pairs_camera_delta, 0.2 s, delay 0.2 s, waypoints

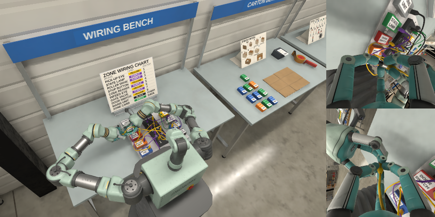R -251 154 1342, -69 71 15, 45 26 85, 9, tips 0 -12 147, 10 6 147, -11 7 146. L -271 181 1353, 47 24 85, -12 -94 33, 14, tips 0 16 131, 13 -6 132, -13 -7 132. Base. Camera 1332, 9 -63 -77

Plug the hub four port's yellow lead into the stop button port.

R: position x=+0 y=+0 z=+0 rotation rx=+0.0 ry=+0.0 rz=-0.1 grip=-9 thumb thumb_x=+0 thumb_y=+13 thumb_z=-6 index index_x=-17 index_y=-10 index_z=-10 middle middle_x=+15 middle_y=-9 middle_z=-9 | L: position x=+0 y=+0 z=+0 grip=+5 thumb thumb_x=+0 thumb_y=+3 thumb_z=+0 index index_x=+3 index_y=-1 index_z=+0 middle middle_x=-3 middle_y=-2 middle_z=+0 | base forward=+0 left=+1 turn_left=+0.0
